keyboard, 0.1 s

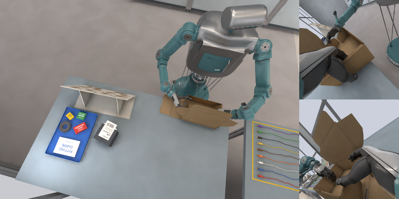R 317 1112 443, 97 7 -24, -23 -10 -97, 76, tips 20 2 125, 21 93 126, 6 94 125. L 530 1160 374, -1 100 0, 96 1 -28, 46, tips 16 -20 125, 21 -81 126, 4 -82 125. Base. Camera 2056, 3 92 40, 100 -3 0

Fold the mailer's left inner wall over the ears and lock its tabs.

L> x4 thumb 0 -2 0
